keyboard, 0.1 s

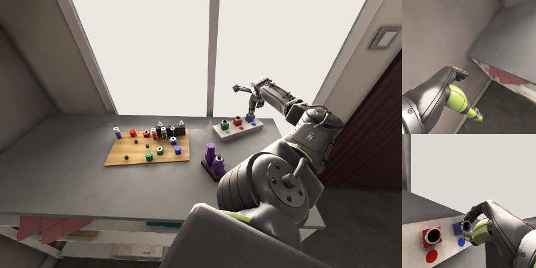R 268 487 724, 4 100 -1, 29 0 96, 26, tips 14 26 125, 24 65 126, 6 68 125, -10 41 60, -22 41 54. L -548 343 72, 0 100 0, 89 0 -46, 96, tips 15 12 123, 21 -106 124, 4 -106 125, -13 -107 122, -28 -104 102. Base. Head -63 41. Camera 574, 0 66 75, 100 0 0

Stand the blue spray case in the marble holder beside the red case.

R> f2 x15
